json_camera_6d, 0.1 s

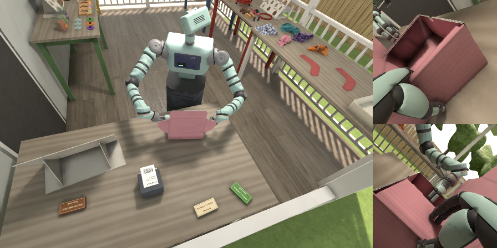R -108 1 1191, 26 56 78, 96 -20 -18, 37, tips 13 15 105, 18 63 105, 3 64 105. L 113 45 1271, -7 61 79, 99 -3 11, 6, tips 12 -36 104, 17 -54 104, 4 -56 104. Base. Camera 1839, 7 -61 -79
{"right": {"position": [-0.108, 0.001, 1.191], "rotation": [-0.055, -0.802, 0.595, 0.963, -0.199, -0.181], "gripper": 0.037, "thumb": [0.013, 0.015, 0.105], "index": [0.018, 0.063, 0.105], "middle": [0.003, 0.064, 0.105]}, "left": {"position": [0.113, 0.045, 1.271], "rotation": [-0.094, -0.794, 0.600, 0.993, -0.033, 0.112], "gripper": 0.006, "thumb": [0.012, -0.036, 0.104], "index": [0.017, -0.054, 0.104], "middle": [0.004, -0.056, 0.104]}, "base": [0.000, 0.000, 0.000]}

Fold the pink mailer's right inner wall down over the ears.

{"right": {"position": [-0.111, 0.017, 1.210], "rotation": [-0.054, -0.798, 0.600, 0.980, -0.158, -0.121], "gripper": 0.037, "thumb": [0.013, 0.015, 0.105], "index": [0.018, 0.065, 0.106], "middle": [0.003, 0.063, 0.105]}, "left": {"position": [0.114, 0.047, 1.273], "rotation": [-0.095, -0.795, 0.599, 0.992, -0.029, 0.119], "gripper": 0.000, "thumb": [0.013, -0.047, 0.100], "index": [0.017, -0.051, 0.103], "middle": [0.004, -0.056, 0.105]}, "base": [0.000, 0.000, 0.000]}
